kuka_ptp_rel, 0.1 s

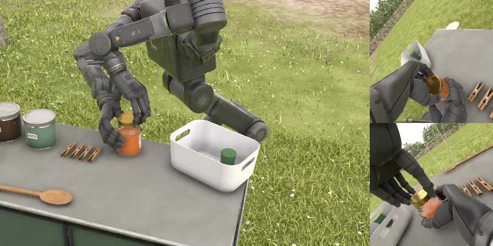R joints 76 -14 -85 71 -130 18 -88, 407 392 59, -44 83 -34, 88 47 0, 65, tips 15 6 125, 21 86 125, 4 87 126, -12 87 122, -27 83 109. L joints -23 134 28 112 103 -99 153, 412 393 114, -1 0 -100, 37 -93 0, 54, tips 15 -11 124, 21 -79 125, 4 -80 125, -12 -74 121, -28 -90 109. Torso joints 167. Camera 863 1426 732, -46 -74 -49, -86 50 6

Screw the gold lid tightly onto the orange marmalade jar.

R: GRIP(50.2)
L: PTP_REL {A1 -0.09, A2 0.02, A3 -0.02, A4 0.08, A5 -0.02, A6 0.11, A7 0.13}
L: GRIP(39.3)
